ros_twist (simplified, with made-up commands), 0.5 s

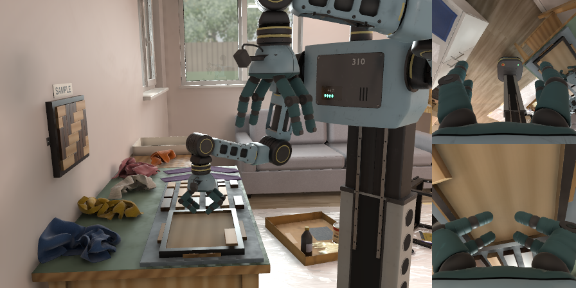R 389 -314 52, 0 1 -100, 58 -82 -1, 28, tips 19 -22 109, 19 22 109, -19 22 109, -19 -22 109. L 561 109 396, 0 0 -100, 0 -100 0, 112, tips 19 66 131, 19 -66 131, -19 -66 131, -19 66 131. Camera 1074 537 491, -65 -74 -20, -75 66 -2

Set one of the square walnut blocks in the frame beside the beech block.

right_twist: {linear: {x: -0.206, y: -0.283, z: -0.001}, angular: {x: 0.00, y: 0.00, z: -0.40}}
right_gripper: {position: 0.028}
right_thumb: {thumb_x: 0.000, thumb_y: 0.000, thumb_z: 0.000}
right_index: {index_x: 0.000, index_y: 0.000, index_z: 0.000}
right_middle: {middle_x: 0.000, middle_y: 0.000, middle_z: 0.000}
right_ring: {ring_x: 0.000, ring_y: 0.000, ring_z: 0.000}
left_twist: {linear: {x: -0.001, y: -0.002, z: 0.000}, angular: {x: 0.00, y: 0.00, z: 0.00}}
left_gripper: {position: 0.112}
left_thumb: {thumb_x: 0.000, thumb_y: 0.000, thumb_z: 0.000}
left_index: {index_x: 0.000, index_y: 0.000, index_z: 0.000}
left_middle: {middle_x: 0.000, middle_y: 0.000, middle_z: 0.000}
left_ring: {ring_x: 0.000, ring_y: 0.000, ring_z: 0.000}
